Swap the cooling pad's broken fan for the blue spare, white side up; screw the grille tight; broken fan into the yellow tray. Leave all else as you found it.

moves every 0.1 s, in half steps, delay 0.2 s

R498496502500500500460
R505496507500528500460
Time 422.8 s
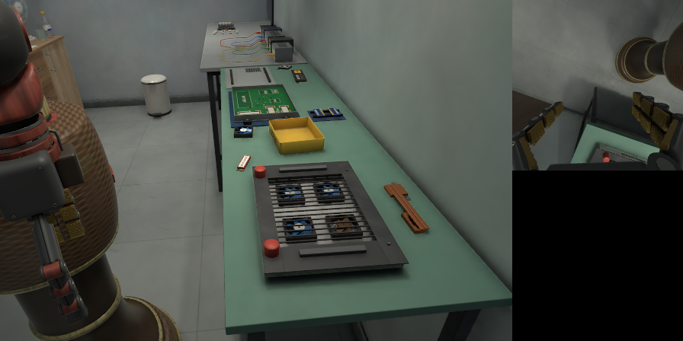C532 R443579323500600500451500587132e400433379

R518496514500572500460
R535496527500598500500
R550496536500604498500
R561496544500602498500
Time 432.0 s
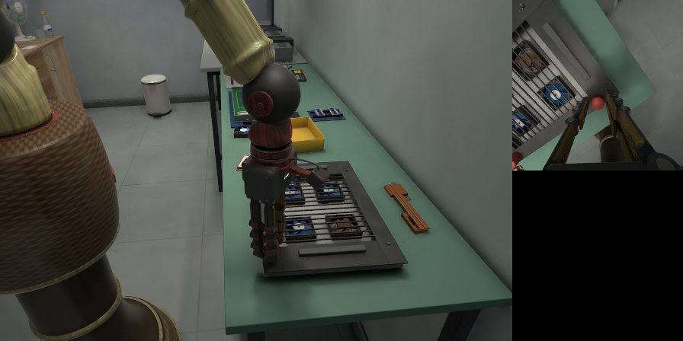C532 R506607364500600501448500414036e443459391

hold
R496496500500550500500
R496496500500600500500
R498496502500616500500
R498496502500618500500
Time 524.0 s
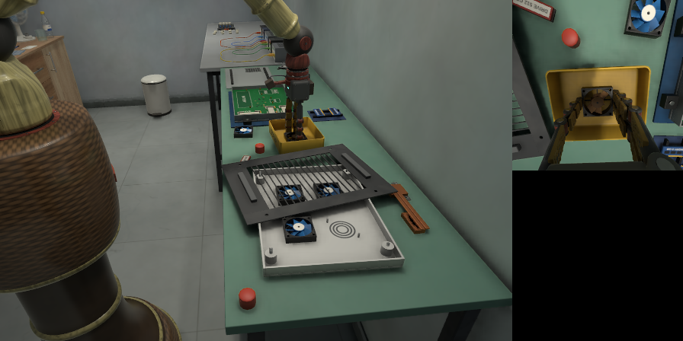C532 R530614492500600500484501599061e455478461

hold
hold
hold
hold
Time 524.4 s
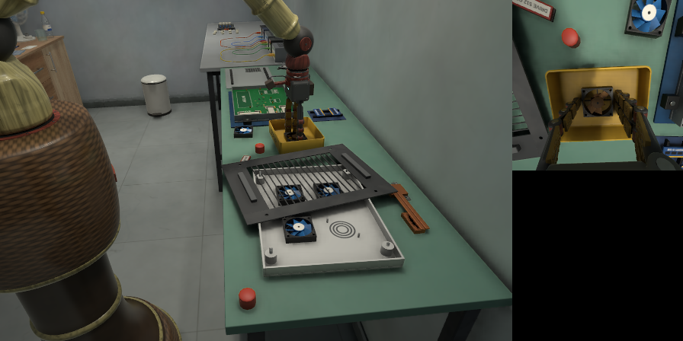C532 R530614492500600500484500599073e455478461

R498472500
R494446501500508500515
R472430511500546500500
R443434521500584500500
R413454536500602500500
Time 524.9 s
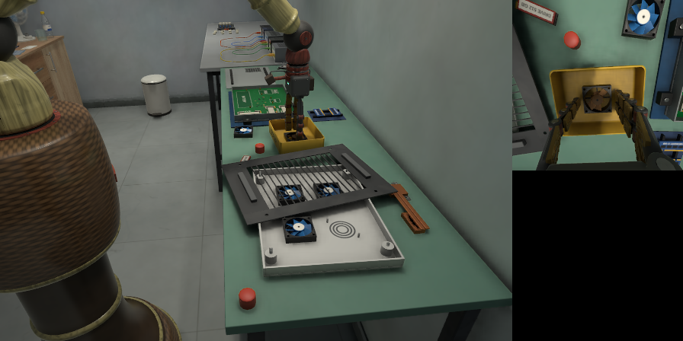C532 R530609492500600500487500599073e453474460

R391480547502604500500
R385496550502606502500
R391498547502606502500
R409502537500606502500
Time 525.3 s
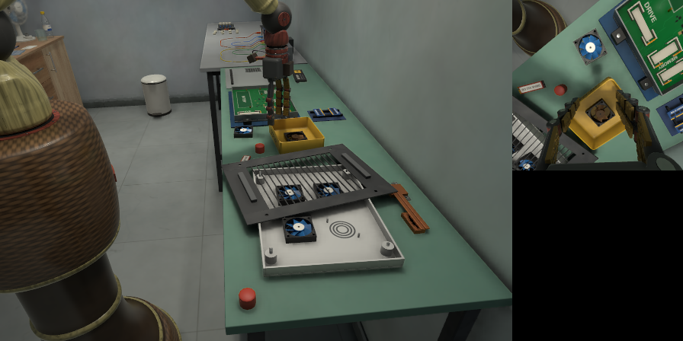C532 R513600499501600500554500584080e442461463

R428506527500602502500
R454510516502578502500
R475510507502552500500
R492504501502526500500
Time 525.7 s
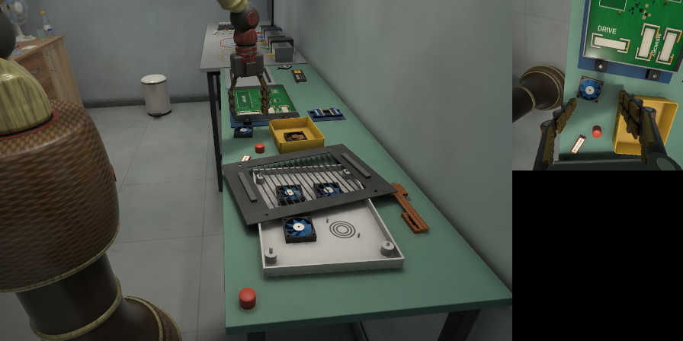C532 R493601508500600499598500521088e432456468

hold
R498496498
hold
hold
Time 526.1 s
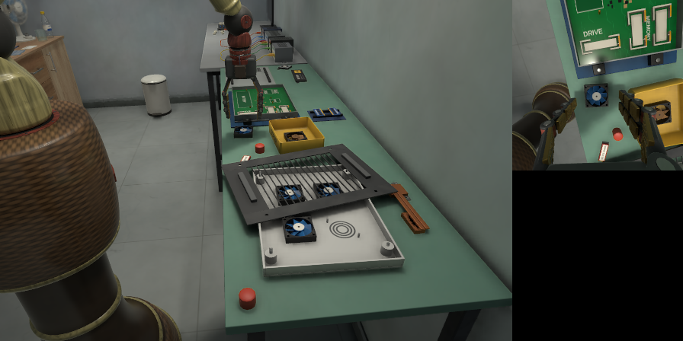C532 R490603509500600500600500496088e431456469

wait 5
R499496496
hold
hold
hold
R499516494500500500485
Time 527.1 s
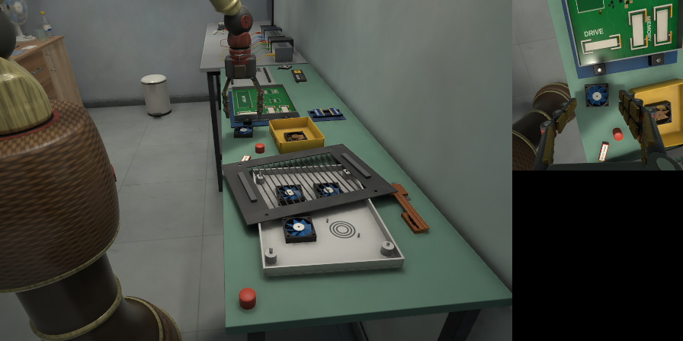C532 R489603509500600500600500497088e431456469

R497536490
R495548489
R499544494
R497534496
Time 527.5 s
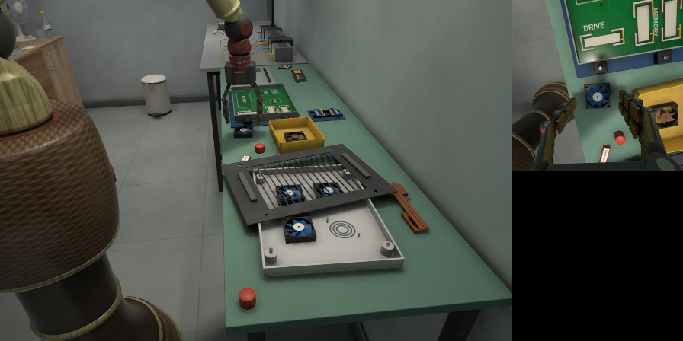C532 R489608508500600500600500497088e433458470

R498518498
R499506496
hold
hold
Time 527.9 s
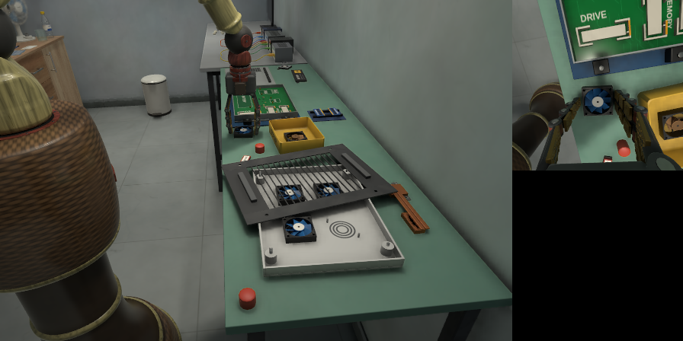C532 R489615508500600500600500497073e436463471

R498496498500500500482
hold
hold
hold
hold
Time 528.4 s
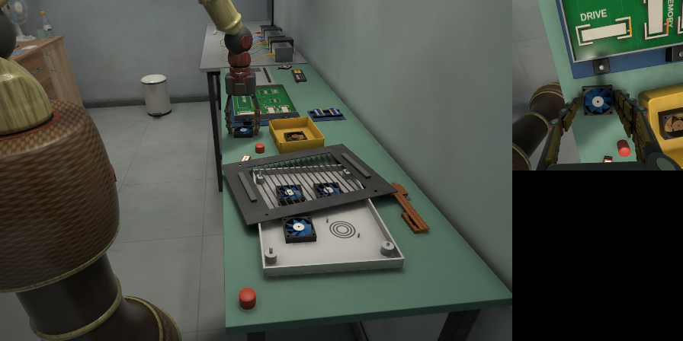C532 R489615507500600500600500497073e436463471

hold
hold
hold
hold
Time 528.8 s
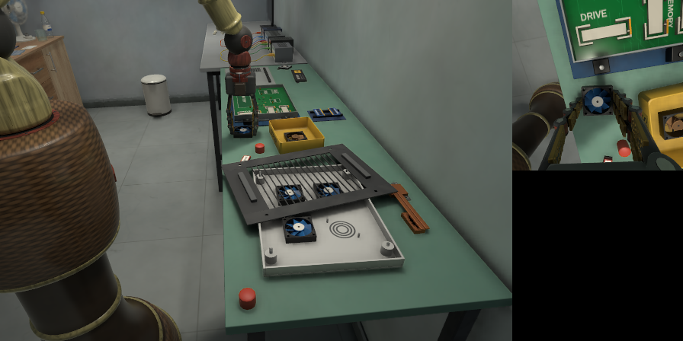C532 R489615507500600500600500497061e436463471

hold
R500472498
R503448494
R512428471
R521428442
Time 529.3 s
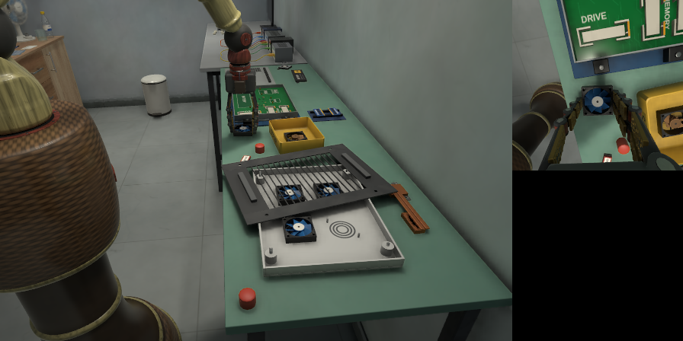C532 R489612508500600500600500497061e435462471

R539450412500498502500
R548480393
R551498383500498500500
R551500383
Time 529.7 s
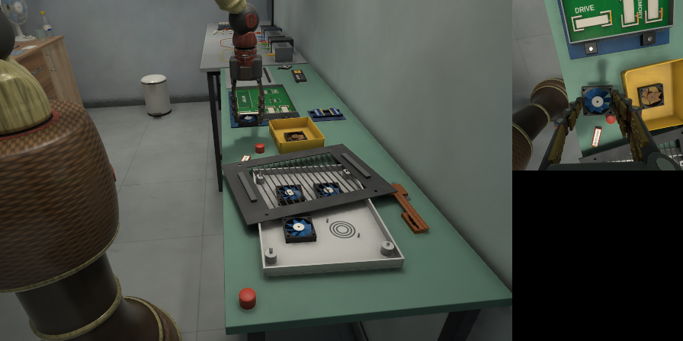C532 R495600493500600500600500498061e433453461

R549498383498498500500
R549496385498496500500
R549496385
R549498383
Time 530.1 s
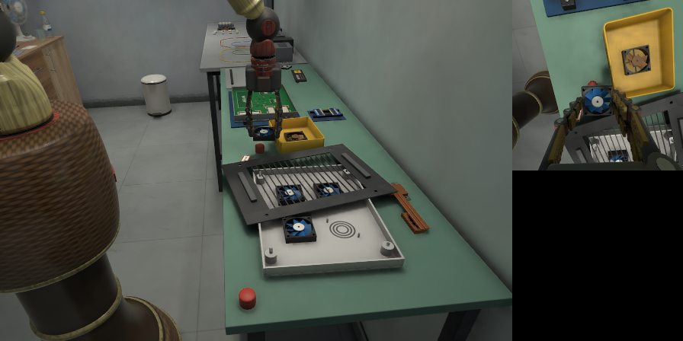C532 R506600469499600501600501499061e439453448

R549498385498498498500
R549498385
R549496385496498500500
R548496387496496500500
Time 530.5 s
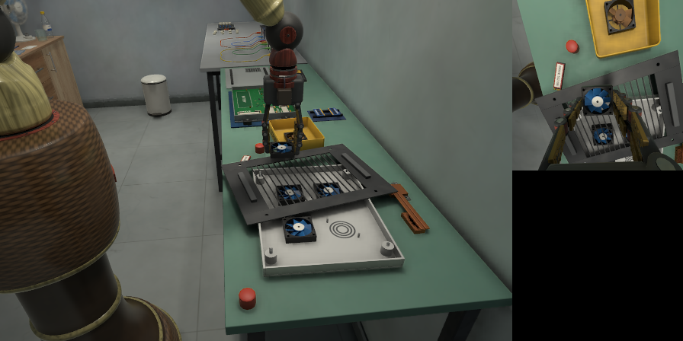C532 R517600443499600501600501501061e445455435

R548498387
R548498387498498498500
R548496387
R548496389498498498500
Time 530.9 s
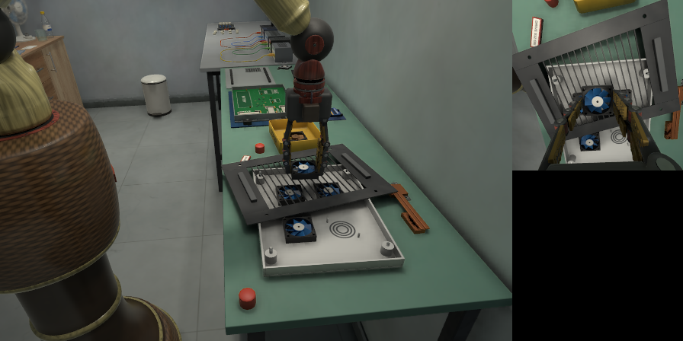C532 R529600418499600500600501503061e451460422

R548498391
R543504399498498500500
R532518423
R520532450498498498500
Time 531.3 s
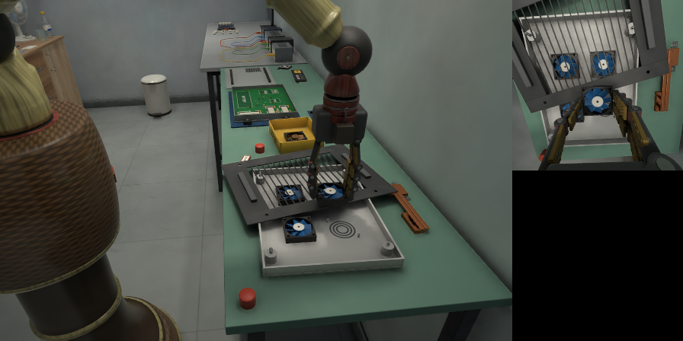C532 R540601394499600500600501504061e456468409

R507532477
R499522496
R498508504
hold
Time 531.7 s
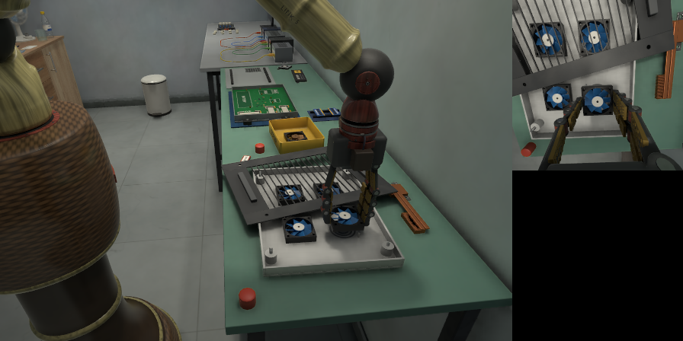C532 R544608384499600500600501505061e460477402

hold
hold
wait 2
R495496505
hold
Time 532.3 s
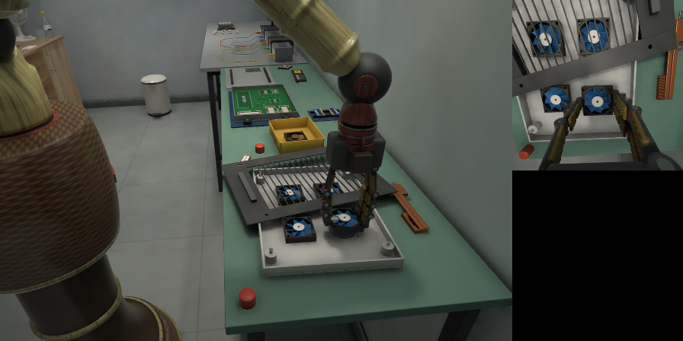C532 R544609384500600500600500505061e461478402

hold
hold
hold
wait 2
R496498500
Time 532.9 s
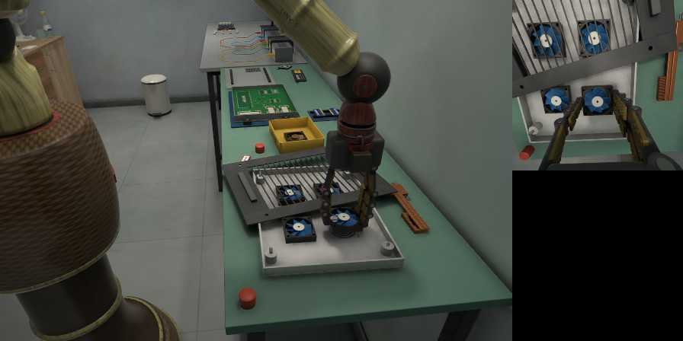C532 R544609385500600500600500505061e461477403

R496502498
R496506498
R498506500
R498506502
R496506501
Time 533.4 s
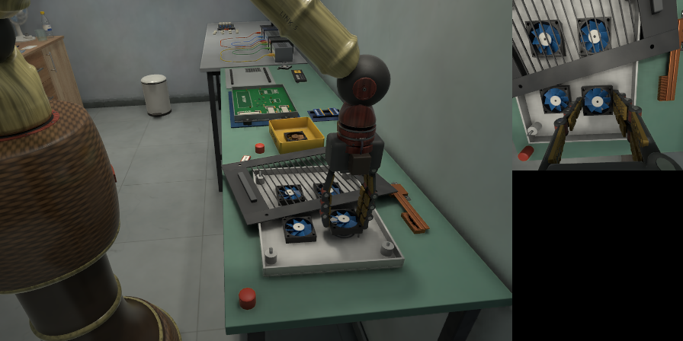C532 R544610384500600500600500505061e461478402

R496508500
R496508500
R498504502
R498500502
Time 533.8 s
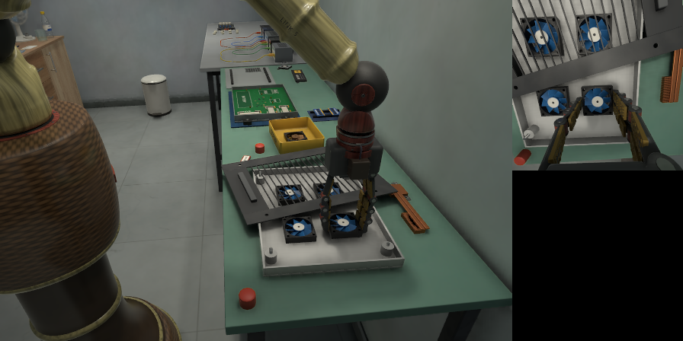C532 R544612384500600500600500506061e462480402

hold
hold
R496498500500500500512
hold
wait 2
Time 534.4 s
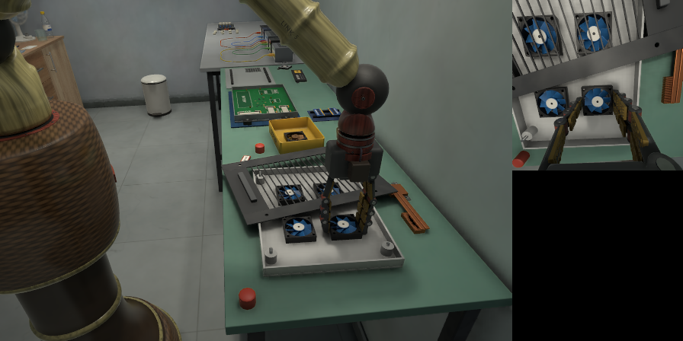C532 R544613384500600500600500505061e462480402

hold
hold
hold
hold
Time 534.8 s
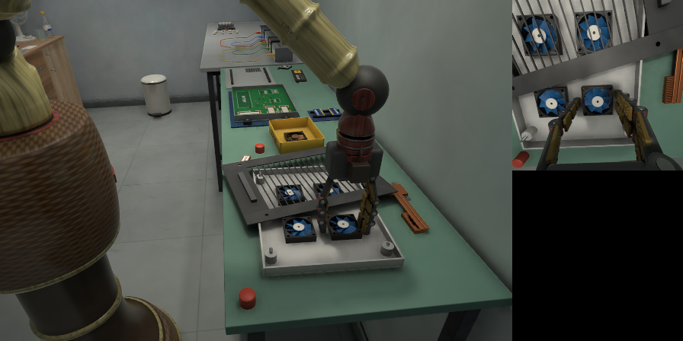C532 R544613384500600500600500505073e462481402

R498472502
R499448508500500500540
R508434535500496502540
R514440568500492504540
R524460598499488506540
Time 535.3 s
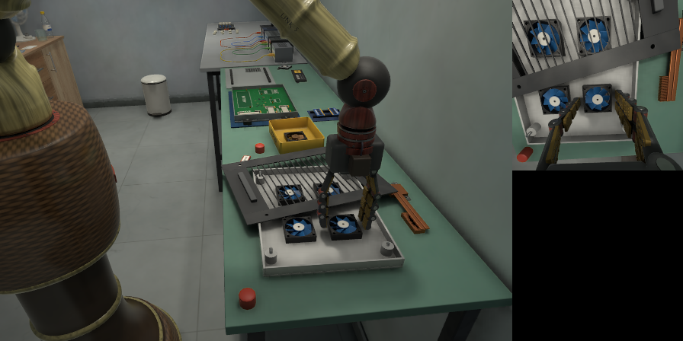C532 R544608385500600500600500505073e461477403

R530484615499484508540
R529500621499484508540
R532498619501484506500
R528498614501482508500
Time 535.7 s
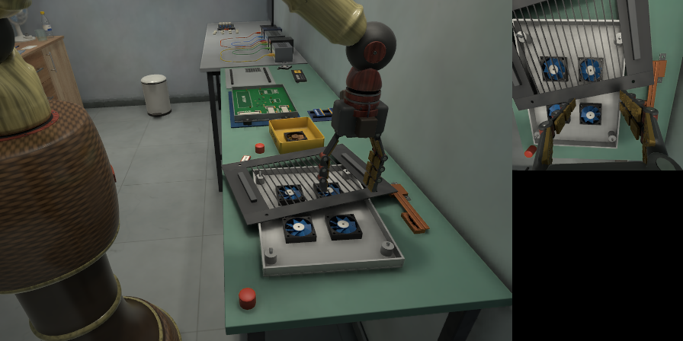C532 R549600404495600499599505514095e463476414

R525504608499482508500
R518522585500488504500
R511536558
R503534527
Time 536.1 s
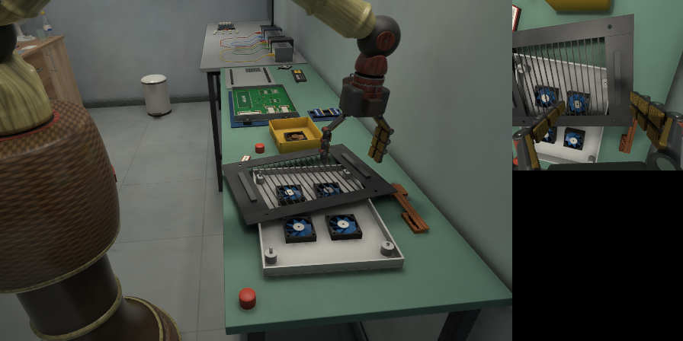C532 R556601429489599497596511527127e469486427

R499522506
R496508498
hold
hold
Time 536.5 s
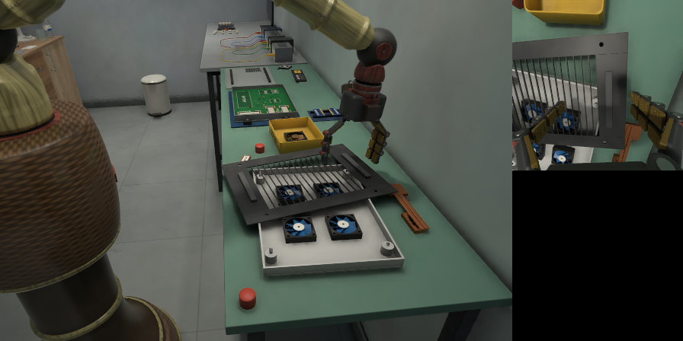C532 R558609437489599497595512529127e471493432

hold
hold
hold
hold
hold
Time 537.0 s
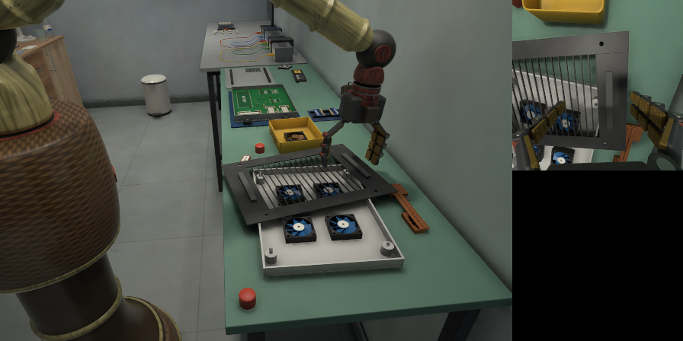C532 R558609437489599497595511529127e471494431

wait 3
R496498500
R494502499
R494506499
R494506501
R496506501
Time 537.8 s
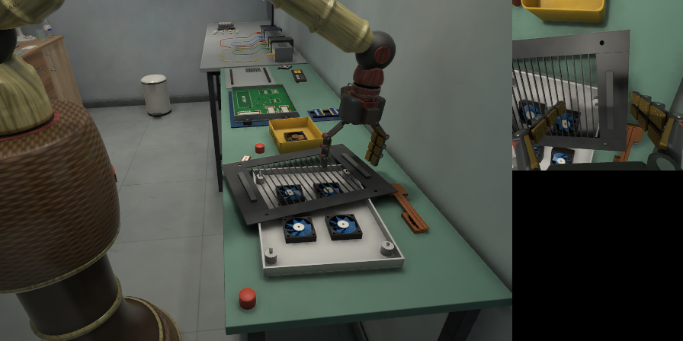C532 R558610437489599497595511529127e471494431

R496506501
R496508500
R494508499
R494508499
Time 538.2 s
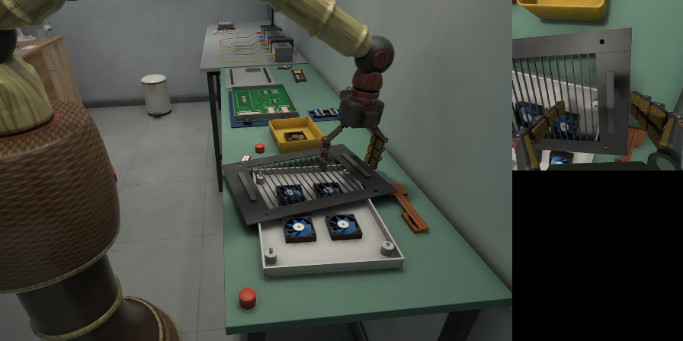C532 R558612437489599497595511529127e471495431

R496506501
R496504501
hold
hold
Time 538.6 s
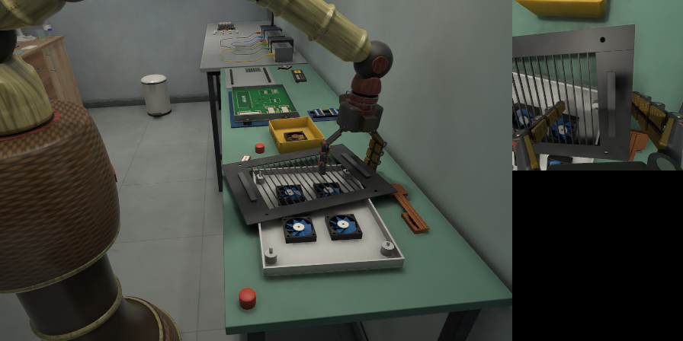C532 R557615437489599497595511529127e472496431

R496498500500500498493
hold
R496500500
hold
R498500502500500498485
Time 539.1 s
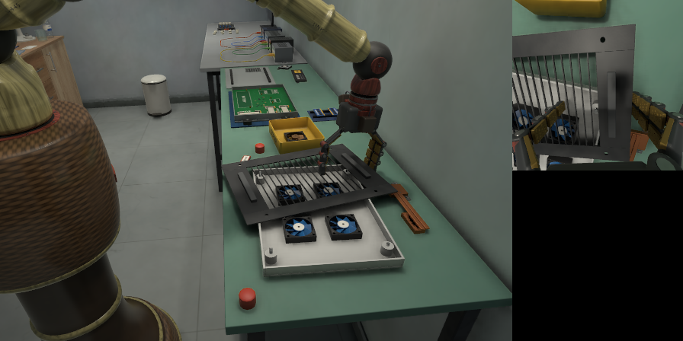C532 R557615437489599497595511529127e472496431

R496502501
hold
hold
hold
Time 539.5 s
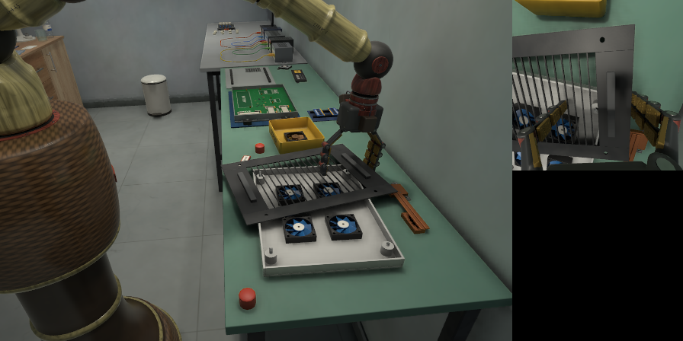C532 R557615437489599497595512529120e472497431

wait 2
R496496500500500500500
R496492500
R496486500
R496480501500500502500
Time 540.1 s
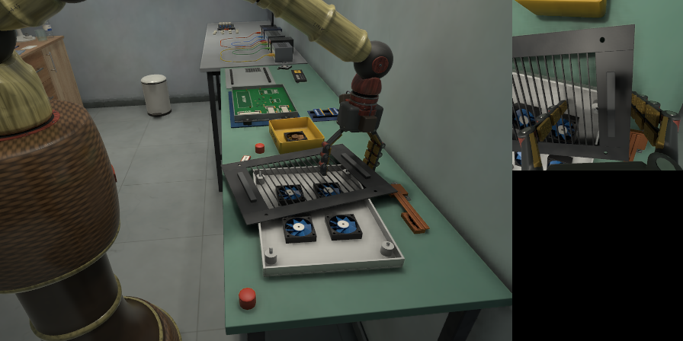C532 R557615437489599497595512529120e472497431

R496466501
R496458501498498502500
R491460505498482500500
R485472510500464502500
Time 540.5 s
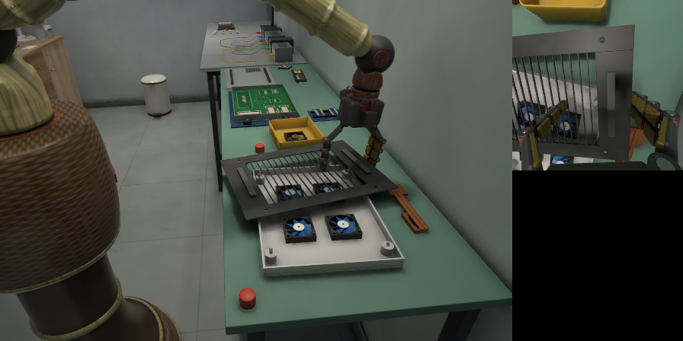C532 R557610437488599497595512529120e471495431

R476484511500452502500
R471492508498446502500
R463494503498444502500
R458494501500442502500
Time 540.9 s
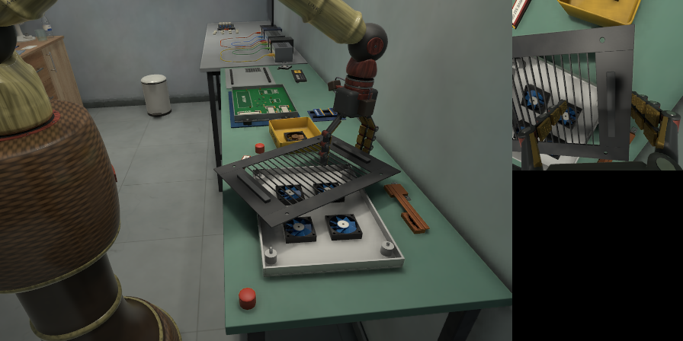C532 R554606438490599494582512556120e469488433

R452494494500442502500
R449494490498444502500
R448494483498444502500
R446494479498444504500
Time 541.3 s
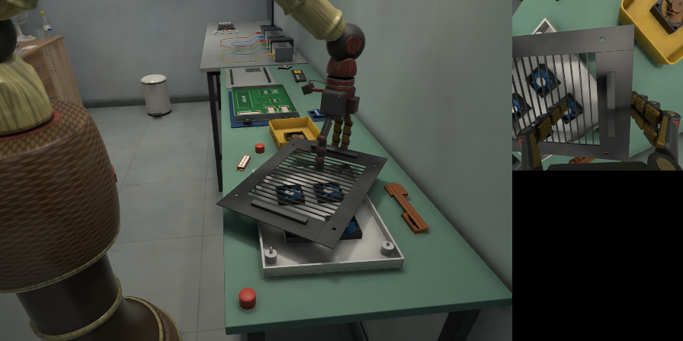C532 R545606438495599490549511586120e463479435

R447494473498450504500
R455496474500458502500
R464500479500468502500
R474504485498478502500
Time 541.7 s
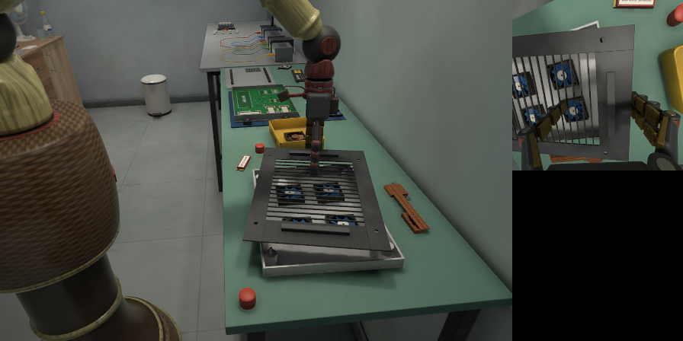C532 R534606433499599488510512599120e457469433

R485508492496488500500
R494508497
hold
hold
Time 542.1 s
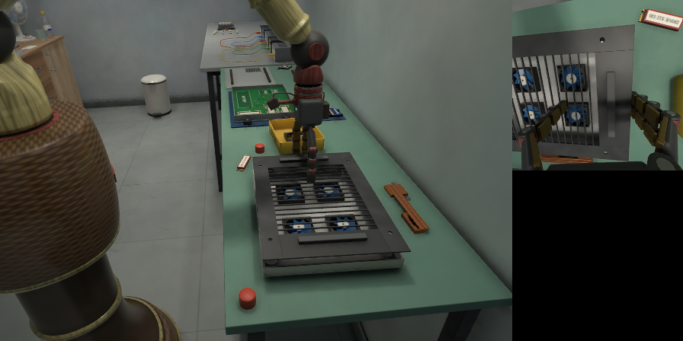C532 R530608430500599488495512599120e455466431

hold
hold
hold
R498496502
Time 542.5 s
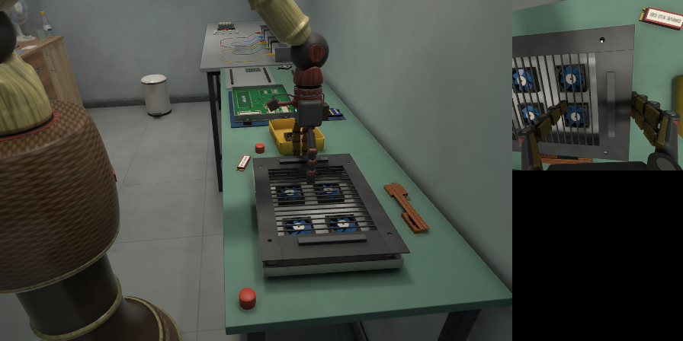C532 R530609430500599488495512599120e455467431

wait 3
R496498500498498498500
R496502500500498498500
R496504500500498500500
R496506500
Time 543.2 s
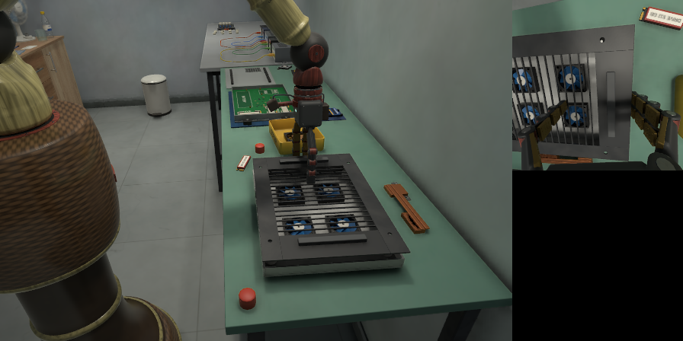C532 R530609430501599488495512599120e455467431

R498506500
R498506502
R498506502
R496506501
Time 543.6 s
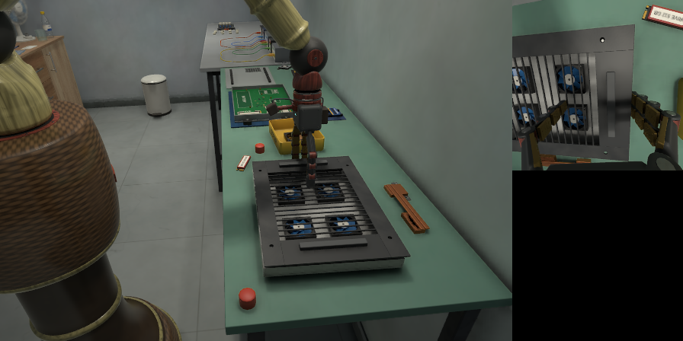C532 R530611430500599488494512599120e455468431

R496506500
R498504500
R498504500500500500500
R498502502
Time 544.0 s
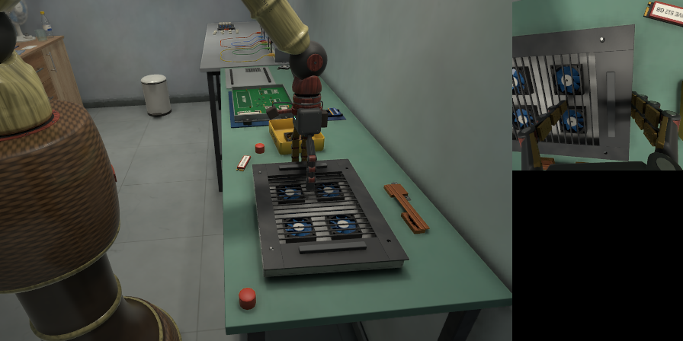C532 R530614430501599488494512599120e456470431

R498502502502498498500
hold
hold
hold
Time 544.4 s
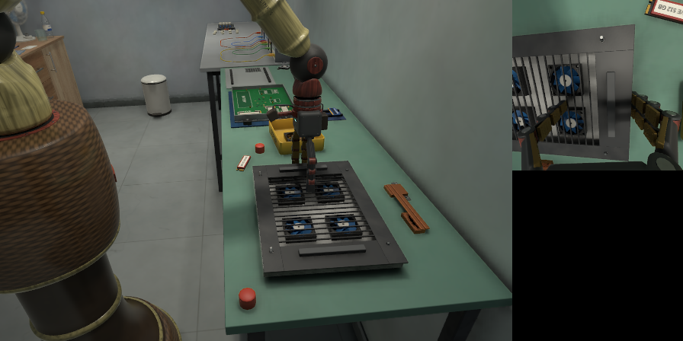C532 R530615430501599489494511599120e457470431

R496500500502500500500
hold
hold
R498496500498500500500
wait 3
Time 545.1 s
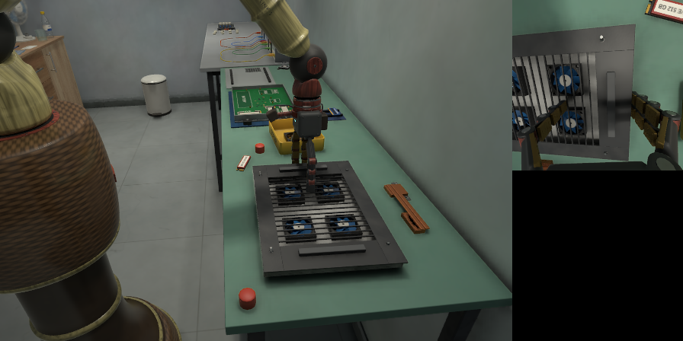C532 R530615430501599489494511599120e457471431

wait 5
R498496502500500500510
R498496502500500500506
hold
hold
hold
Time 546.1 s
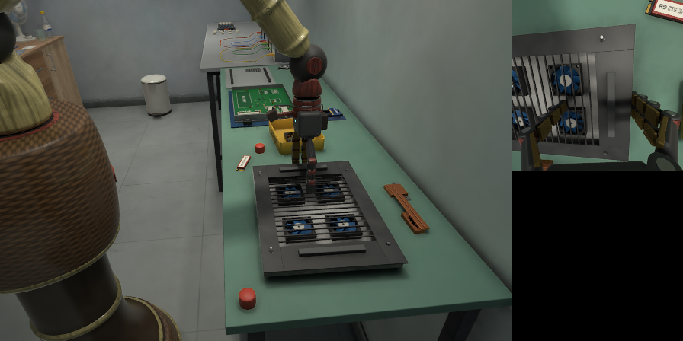C532 R530615430501599489494511599120e457470431

R496496500
hold
hold
hold
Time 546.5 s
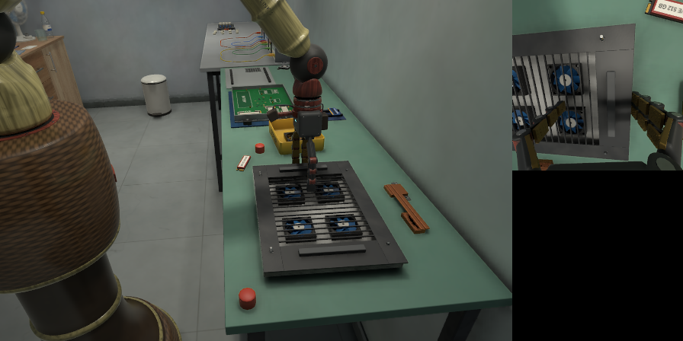C532 R530615430501599489494511599126e457470431

R496476503502500500500
R493454509504496500460
R485434526502476500460
R470430551502454500460
R456448577504440500500
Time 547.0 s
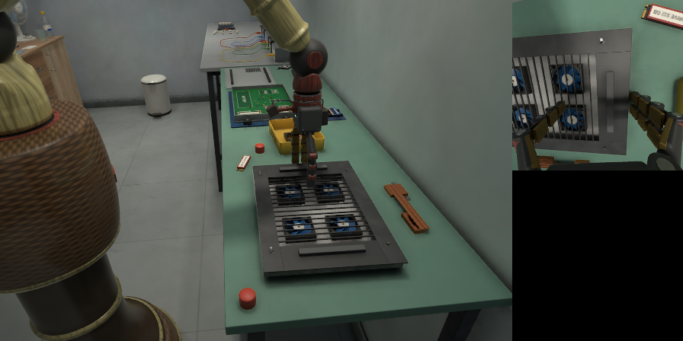C532 R530610430501600490493510599126e455467431

R444476596506434503500
R437496603505432505500
R437498603505432505460
R437500599505434507460
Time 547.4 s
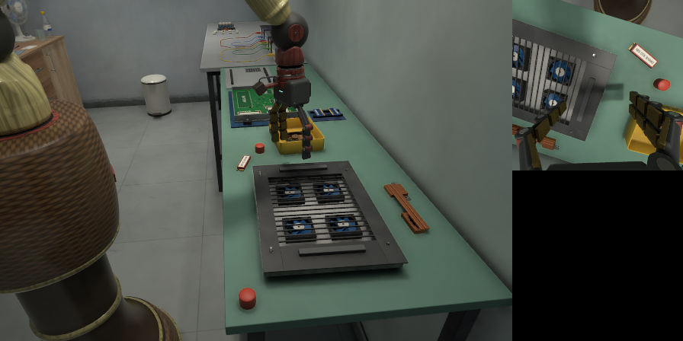C532 R521600446504600494453507588120e446456437

R442500594505434507460
R450502578505432507460
R460506560503434504465
R475510537502450502500
